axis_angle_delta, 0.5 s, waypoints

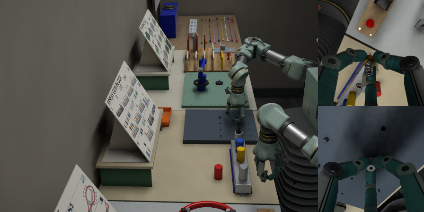R 370 -256 26, 0 0 -100, -100 9 0, 9, tips 0 -12 146, 10 6 147, -12 7 147. L 375 358 142, 0 0 -100, 58 82 0, 15, tips 0 13 146, 14 -8 146, -15 -8 146. Base. Camera 693 1539 1037, 2 -89 -46, -100 0 -5

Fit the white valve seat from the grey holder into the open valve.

right position: 0.3 2.2 5.9; gripper: 0.0; thumb: 0.0 0.8 -0.4; index: -1.1 -0.5 -0.6; middle: 1.1 -0.6 -0.6
left position: 0.0 0.0 0.0; gripper: 0.0; thumb: -0.1 -0.7 -0.3; index: -1.1 0.7 -0.6; middle: 1.0 0.6 -0.5
base: 0.0 0.0 0.0
